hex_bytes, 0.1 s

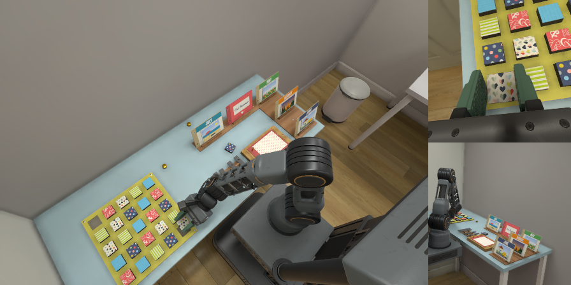R -70 852 157, -63 58 -51, -63 -1 78, 38. Base. Camera 920, 4 86 50, 100 -5 0

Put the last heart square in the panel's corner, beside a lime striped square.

7D67E183F8328197F0A46800800800
